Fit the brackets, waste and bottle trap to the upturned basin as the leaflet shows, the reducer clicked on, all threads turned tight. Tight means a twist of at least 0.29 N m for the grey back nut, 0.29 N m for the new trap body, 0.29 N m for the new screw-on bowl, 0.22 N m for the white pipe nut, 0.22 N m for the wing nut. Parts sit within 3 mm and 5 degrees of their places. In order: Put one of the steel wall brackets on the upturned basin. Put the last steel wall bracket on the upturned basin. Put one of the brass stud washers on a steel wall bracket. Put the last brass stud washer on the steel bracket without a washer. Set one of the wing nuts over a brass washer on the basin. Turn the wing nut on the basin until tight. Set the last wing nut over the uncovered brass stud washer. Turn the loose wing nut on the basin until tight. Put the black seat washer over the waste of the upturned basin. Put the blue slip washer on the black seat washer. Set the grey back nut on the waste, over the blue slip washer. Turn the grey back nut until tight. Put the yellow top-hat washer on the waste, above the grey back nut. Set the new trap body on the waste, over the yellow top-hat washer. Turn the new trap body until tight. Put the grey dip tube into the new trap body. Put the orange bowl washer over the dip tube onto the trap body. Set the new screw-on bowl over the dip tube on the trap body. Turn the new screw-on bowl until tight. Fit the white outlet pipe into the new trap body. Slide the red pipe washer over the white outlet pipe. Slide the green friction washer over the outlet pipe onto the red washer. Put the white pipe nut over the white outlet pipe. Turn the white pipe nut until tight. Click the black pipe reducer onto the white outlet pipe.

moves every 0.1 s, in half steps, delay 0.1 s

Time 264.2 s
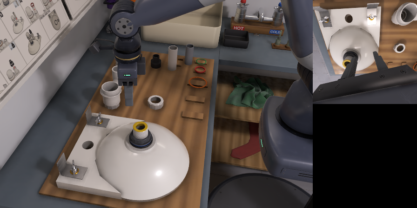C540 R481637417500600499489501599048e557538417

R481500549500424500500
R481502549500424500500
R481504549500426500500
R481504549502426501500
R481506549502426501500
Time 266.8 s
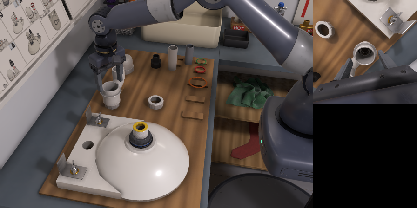C540 R462661461500600500428500431074e536566439

R503520499
R502508501
hold
hold
R503498499500500500479
hold
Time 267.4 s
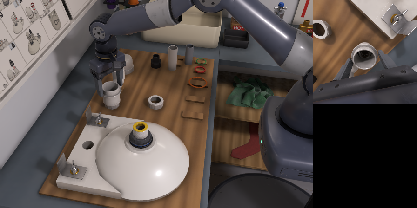C540 R462664461500600500428500430074e535567440

hold
hold
hold
hold
R502498501500500500493
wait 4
R501478498
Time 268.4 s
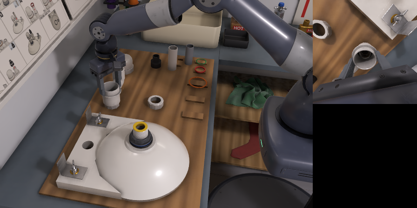C540 R462664461500600500428500431059e535567440

R505454496
R512432484
R523424467502498501500
R532422452502494501500
R539430439500492500500
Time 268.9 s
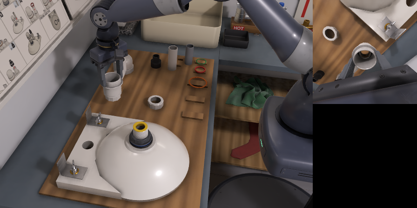C540 R466648454499600500430500429059e542555435

R542436434500492500500
R544442431500492500500
R548446428500492500500
R549450426499492497500
R550452425499492497500
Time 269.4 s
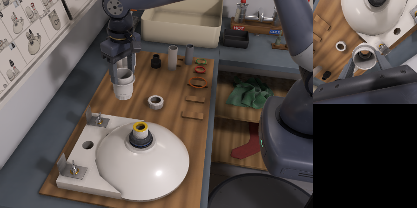C540 R477634437499600500434500424059e553542426

R549456422500492500500
R551460423500492500500
R552462421500492500500
R552466421500492500500
R551470423500490500500
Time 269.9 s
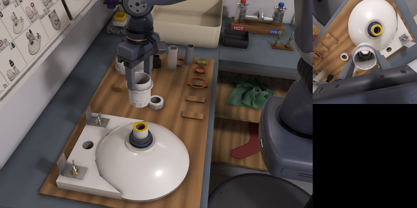C540 R491623415500600500440500420059e568532417

R548478428500492500500
R540486438500494500500
R531498453498496499500
R521510471
R510520487500498500500
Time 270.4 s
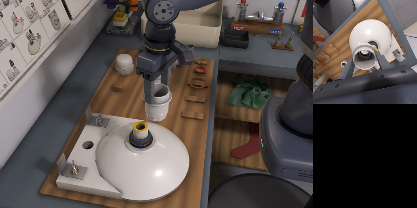C540 R502621398500600500445500416059e578527411

R503524495
R502516501
hold
hold
hold
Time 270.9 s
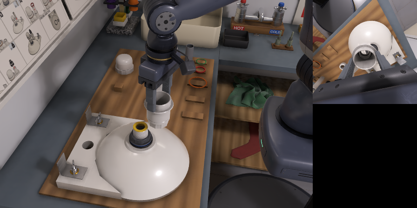C540 R502624397500600500446500416059e577528411

R481498501
R460498502
R451500502
R453502501
R468508500
R485514503
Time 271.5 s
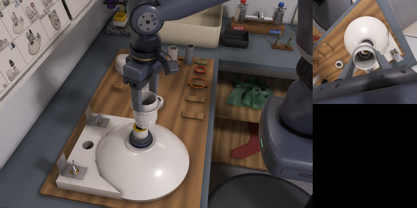C540 R492625397500600500446500416059e569531410

R496514502
R502512501
R502512501
R502510501
hold
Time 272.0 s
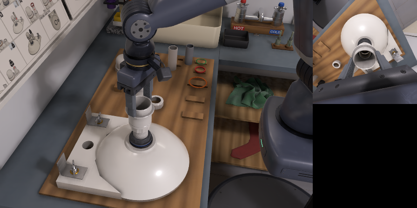C540 R490629397500600500446500416059e566533410

R502500501
hold
hold
R502502501
R502506501
R502506501
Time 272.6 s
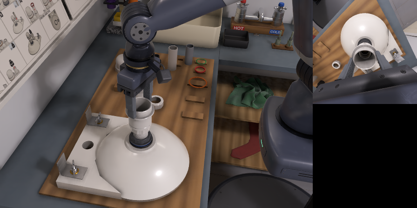C540 R490630397500600500446500416059e565533410

R502504501
hold
hold
R502500501500544500500
R502498501500590500500
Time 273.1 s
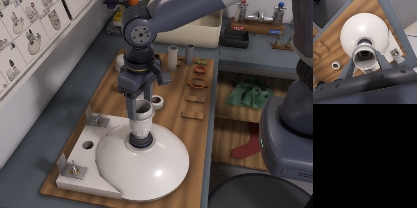C540 R490631397500600500442500418059e565534410

R500498500499606502500
R500498500499608502500
R500498500499608502500
R500498500501608503500
R500498500501608503500
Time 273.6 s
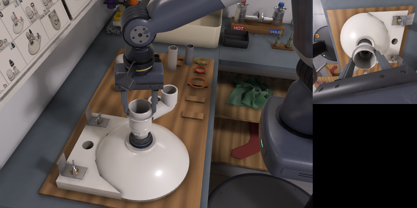C540 R490631397500600500401500516059e565534410

R500498500501608503500
R500498500501608503500
R500498500501608503500
R500498500501608503500
R500498500501608503500
